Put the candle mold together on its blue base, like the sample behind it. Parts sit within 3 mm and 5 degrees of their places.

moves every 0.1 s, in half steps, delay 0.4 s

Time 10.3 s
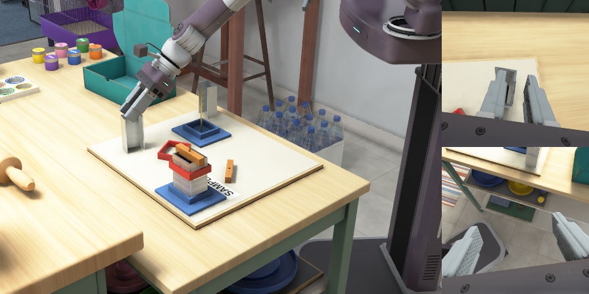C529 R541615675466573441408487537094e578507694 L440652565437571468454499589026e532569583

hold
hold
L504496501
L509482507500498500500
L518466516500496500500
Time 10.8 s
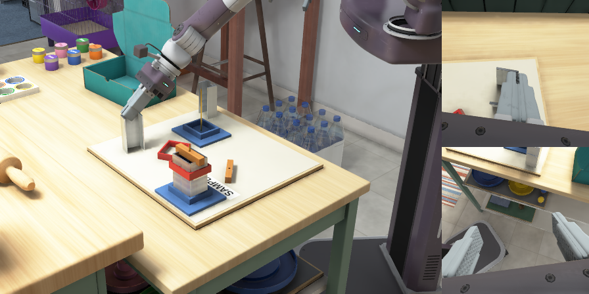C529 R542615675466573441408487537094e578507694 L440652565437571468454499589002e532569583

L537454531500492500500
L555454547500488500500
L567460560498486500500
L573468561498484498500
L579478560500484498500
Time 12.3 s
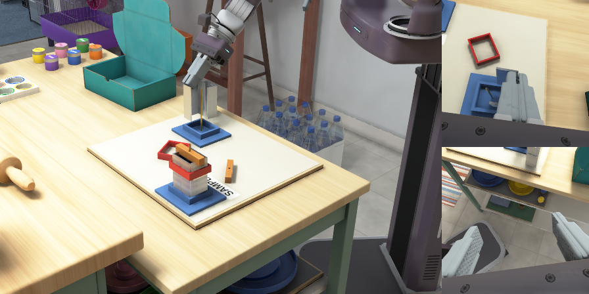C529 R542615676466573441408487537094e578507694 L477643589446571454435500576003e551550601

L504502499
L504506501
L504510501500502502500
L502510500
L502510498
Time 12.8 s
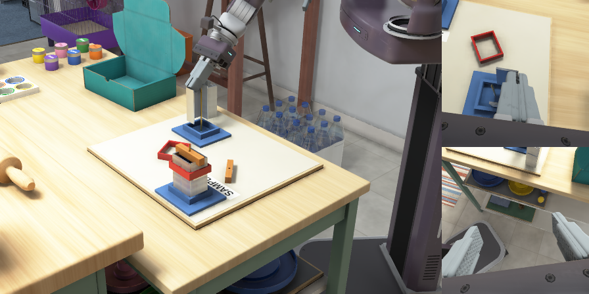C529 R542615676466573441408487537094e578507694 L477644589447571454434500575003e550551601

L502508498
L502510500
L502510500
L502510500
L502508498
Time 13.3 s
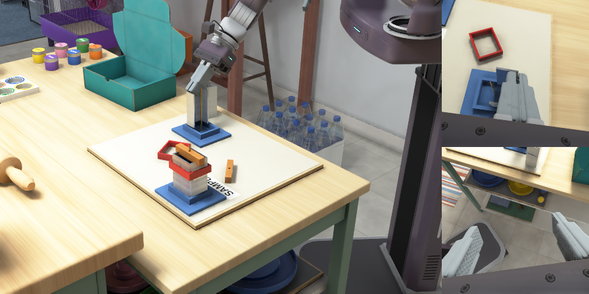C529 R542615676466573441408487537094e578507694 L477647589446570454435499576003e550553601

L504510497
L504510499
hold
L502498498
L502498498
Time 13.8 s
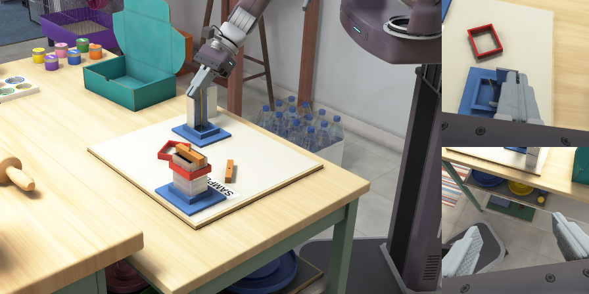C529 R542615676466573441408487537094e578507694 L477650589446570454435499576003e549556602

hold
hold
hold
hold
L502498500500500500510
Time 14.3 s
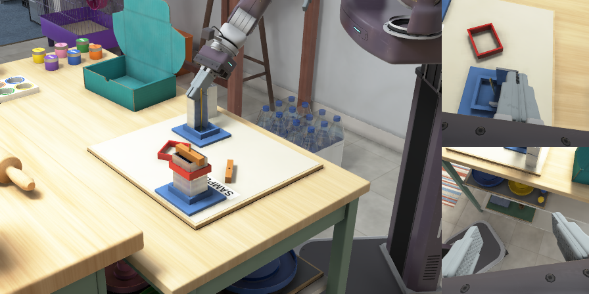C529 R541615675466573441408487537094e578507694 L477650589446571454435499576003e549556602

hold
hold
hold
L502488498
L502470498
L502450498
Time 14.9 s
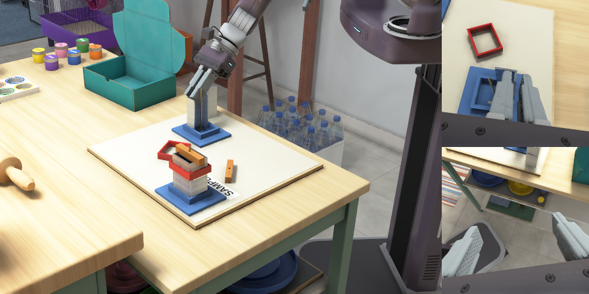C529 R542615676466573441408487537094e578507694 L477650589446571454435499576013e549556602

L504436497
L502444498
L502472498
hold
hold
L502498500
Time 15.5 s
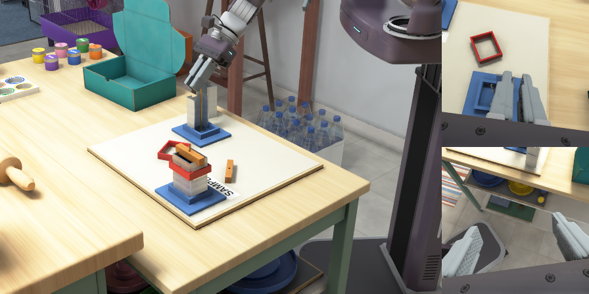C529 R542615676466573441408487537094e578507694 L477639589446570454435499576013e552546600

L509492509500500500540
L520484528500502500540
L533482552500506500540
L548492574500510500522
L554504588500510500500
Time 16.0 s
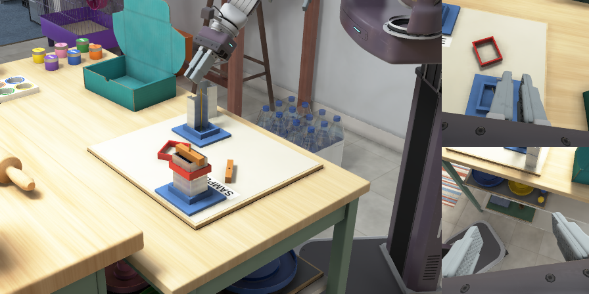C529 R541615675466573441408487537094e578507694 L477638589446571454435499576013e553546601

L553514590500510498500
L541524577502510498500
L523532553
L508530527502504500500
L501516510
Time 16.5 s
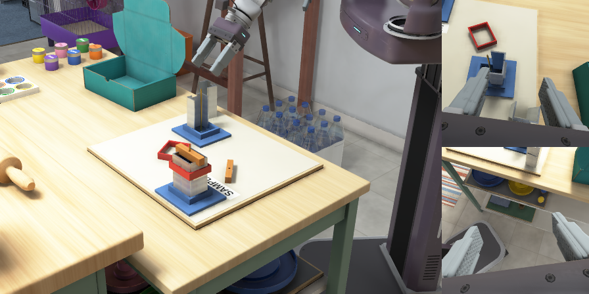C529 R542615676466573441408487537094e578507694 L487636607443570458440499580068e560543610

hold
L504498497500500500500
hold
hold
L486518488
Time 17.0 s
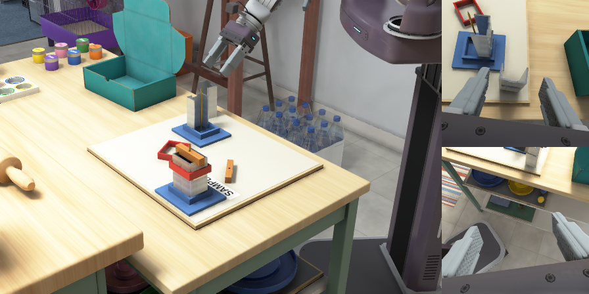C529 R542615676466573441408487537094e578507694 L491642617442571461444499583068e560547615

L471536478500502500500
L471546478
L480542485502502502500
L491526491
L499508496
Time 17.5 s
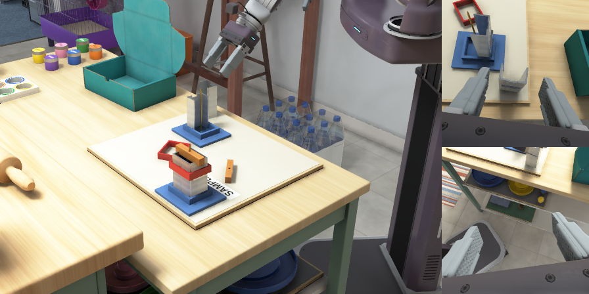C529 R542615676465573441408487537094e578507694 L489645616442571460443500582068e558551614

hold
hold
L502500498500500500460
L502500498500500500460
L502498498500500500460
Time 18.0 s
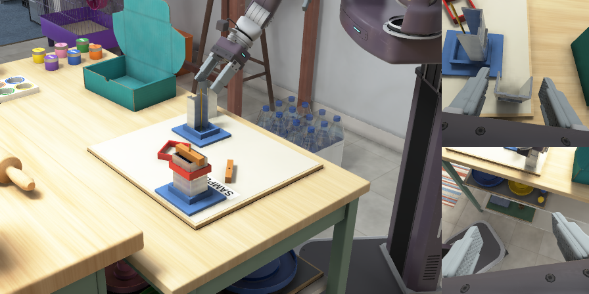C529 R542615676466573441408487537094e578507694 L485652613441571461444499583068e555556613

L502498498500500500490
L502494498500500500490
L502478500502506500490
L502460500504514497500
L504444497503522494500
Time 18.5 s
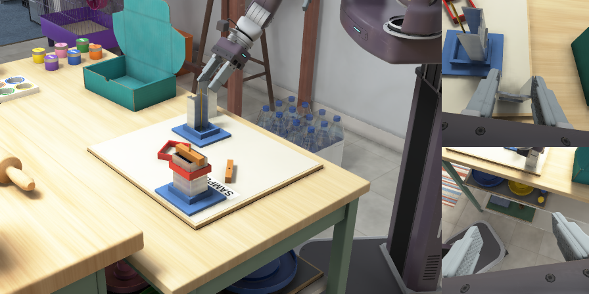C529 R542615676466573441408487537094e578507694 L485652613441571461445499583045e555556613

L503436496503530492500
L503432490503536492500
L504432485505536491500
L505434479503536492500
L506438473501538492500
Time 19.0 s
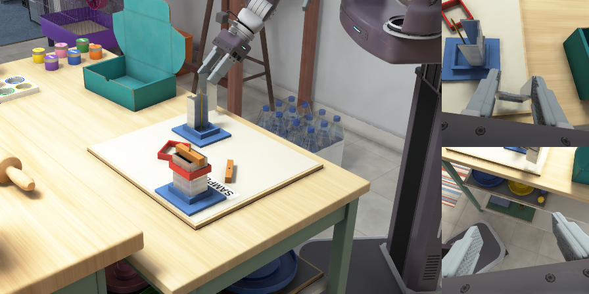C529 R542615676466573441408487537094e577507694 L486643613439573470455499589045e559545608

L507442465501538494500
L508446457501538494500
L509452448501536496500
L509462444500538498500
L510476438500538500500
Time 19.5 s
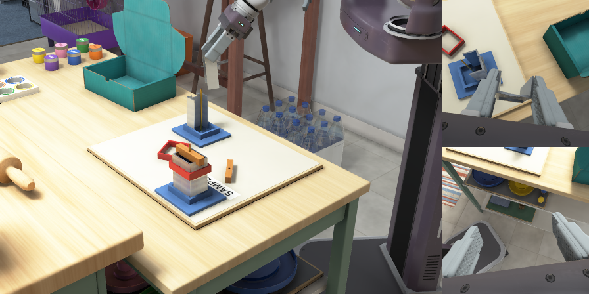C529 R542615676466573441408487537094e577507694 L487627608438578493487499599045e567529595

L510490436500538502500
L508506436501536504500e510524456
Re501502496 L506522441501536506500e492530459
L501538449503536508500
L495548460503536508500
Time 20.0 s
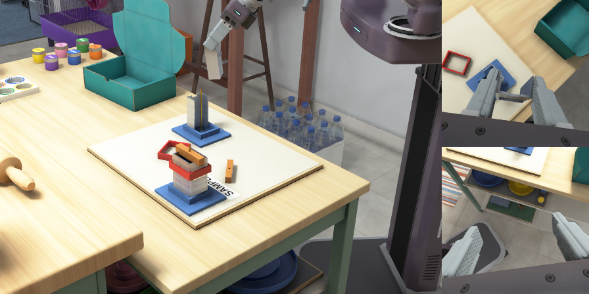C529 R542615675466573441408487537094e578507694 L489617594441579514522499598045e574524582

L495558476505536507500
L492562489505536509500
L492564499505536509500
L491562507507534509500
L491552511505524505500
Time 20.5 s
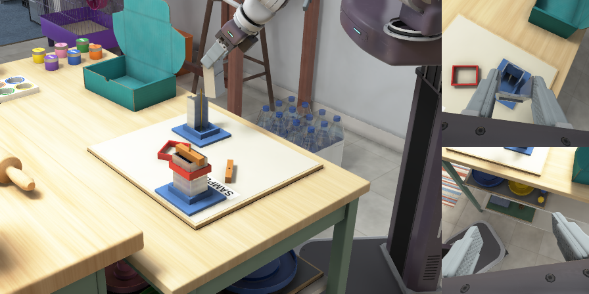C529 R542615675465573441408487537094e578507694 L489626581445576535553500585045e568536571

L492540513503514504500
L497522508
hold
L502498502
hold
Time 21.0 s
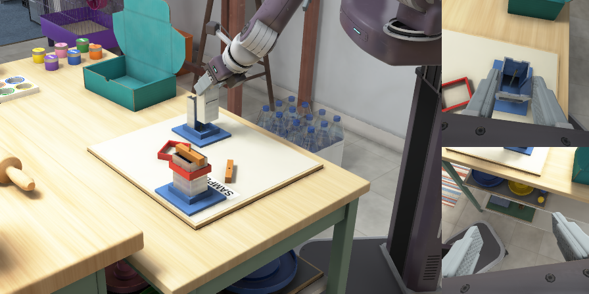C529 R541615675466573441408487537094e578507694 L486642581453570553575500567045e558551565

hold
hold
L500500500500502500500
L498502502
L498506502498502500500
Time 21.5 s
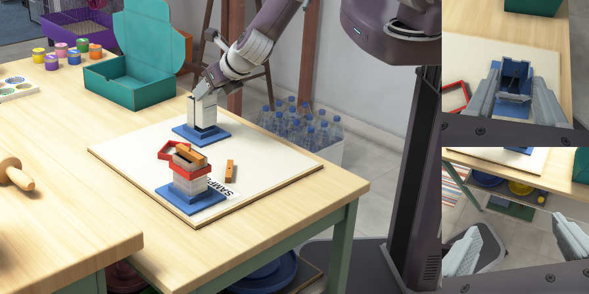C529 R542615675466573441408487537094e578507694 L486644582453570554575500566045e557552565

L498508502
L502508500
L502508500
L502510500
L502510500
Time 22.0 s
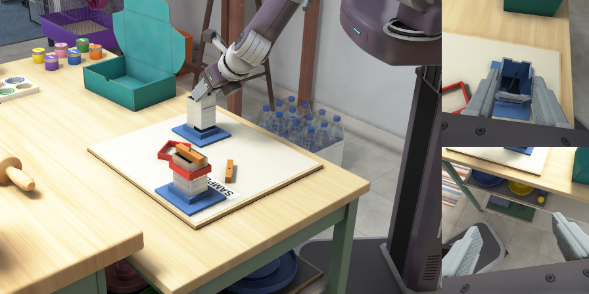C529 R542615675466573441408487537094e578507694 L485645583454571554576501565045e556554566

L502510500
L502510500
L502508500
L502508500
L502508500
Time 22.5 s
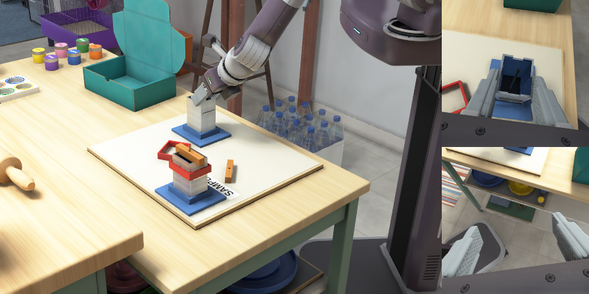C529 R542615675466573441408487537094e578507694 L485648583454571554576501565045e555556565

L502498500
hold
hold
hold
hold
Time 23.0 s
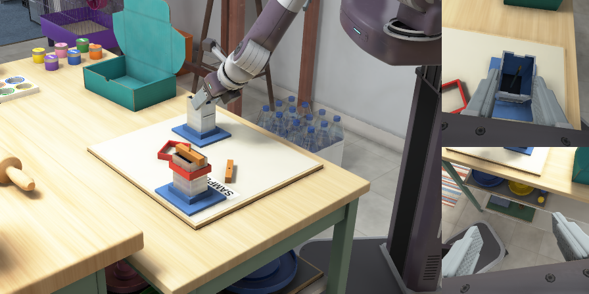C529 R542615675466573441408487537094e578507694 L485650583454570554576501565045e555557565

hold
L502498500500500500519
hold
hold
hold
hold
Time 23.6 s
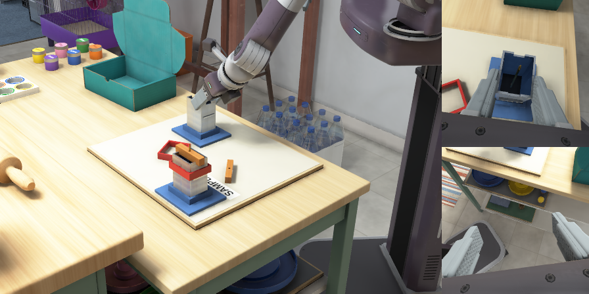C529 R542615675466573441408487537094e578507694 L485650583454571554576501565045e555557565

hold
L508484487500494500525
L512470472500488498500
L512462454498480498500
L506464441497472496500
L491482431497468496500
L476502429497468496500
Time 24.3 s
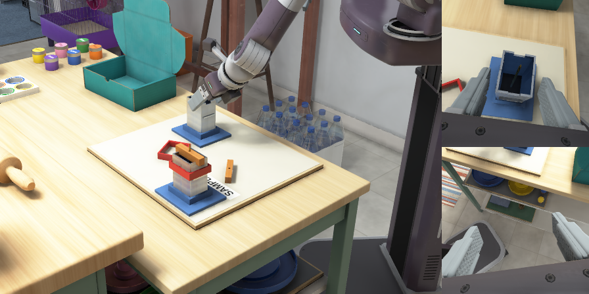C529 R541615675466573441408487537094e578507694 L486648581452571552574501567089e557554565

L465526436497468496500
L462544447497466496500
L462556461495466497500
L468560472495468497500
L478556485497476496500
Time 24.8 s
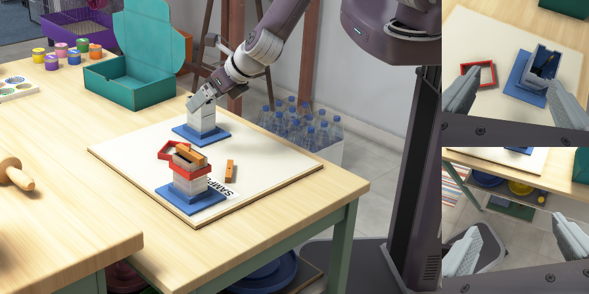C529 R542615675466573441408487537094e578507694 L484644565443573538555500584089e559552561

L485544494498484498500
L494524501
L500508502
hold
hold
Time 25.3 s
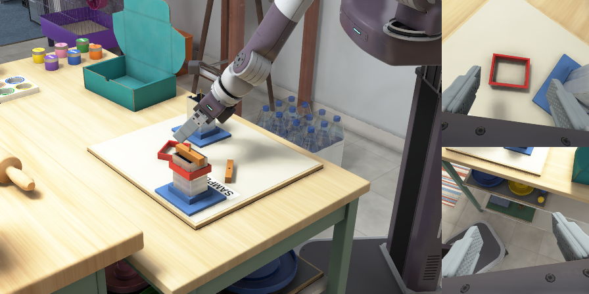C529 R542615675466573441408487537094e578507694 L475658557438576521532499595089e553563561

L480516505
L461534509
L461544509500500502500
L473540506
L488524504
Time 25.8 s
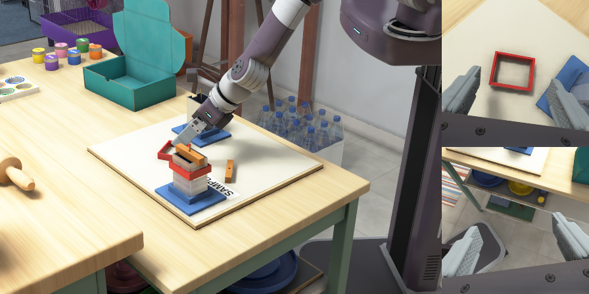C529 R542615675466573441408487537094e578507694 L474661557438576520530500595089e552566561

L498506502
hold
L502498500
L502500500500500500460
L502500500500500500460
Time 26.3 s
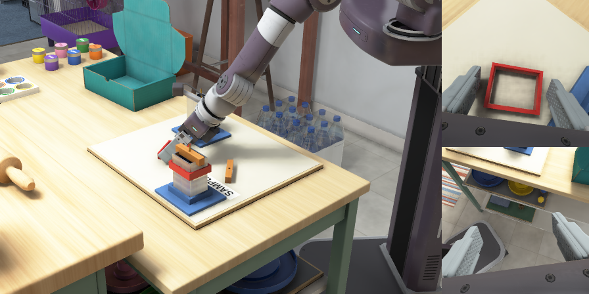C529 R541615675466573441408487537094e578507694 L467670558437575520530500595089e547575562

L502498500500500500460
L502498500500500500490
L502494500500500500490
L502480500500496500490
L500462500500488500500
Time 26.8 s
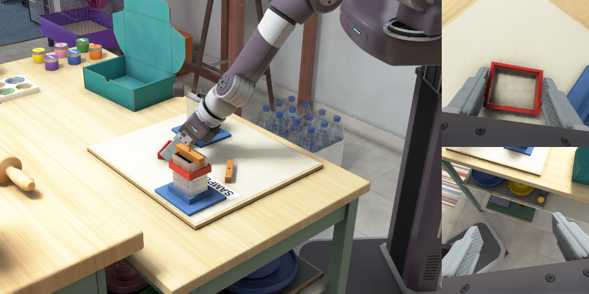C529 R542615675466573441408487537094e578507694 L467670559437575520530500595068e547575562

L502446502500478500500
L507438505500470500500
L509434509500464500500
L510434515500462500500
L513436520500464498500
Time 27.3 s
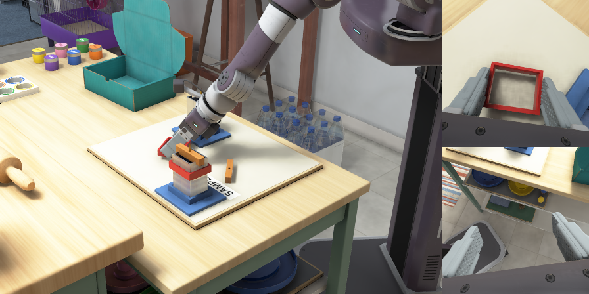C529 R542615675466573441408487537094e578507694 L467665558436575516525500597068e549569564

L518440526500464498500
L522446529500462500500
L523448535498462500500e538476543
Re498498502 L526454541498462498500e522470541
Re502500502 L528460545500462498500e512466541
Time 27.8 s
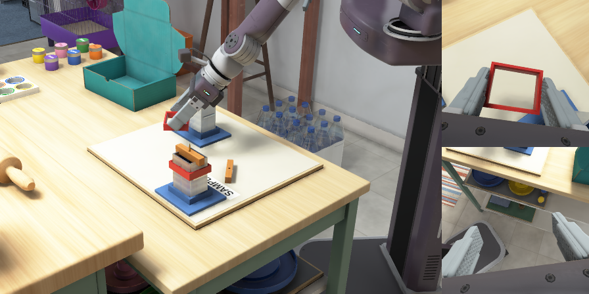C529 R542615675466573441408487537094e578507694 L469648562434575495493500600068e558557574

Re504502497 L531474548500462500500e506472542
L533484550498464500500
L531504548498464500500
L528524543500466500500
L520536528500474500500
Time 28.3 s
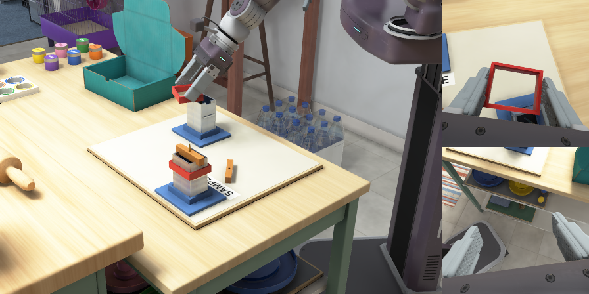C529 R542615675466573441408487537094e578507694 L476636572440575474460500592068e565550585

L510536513500484500500
L504522503
hold
hold
hold
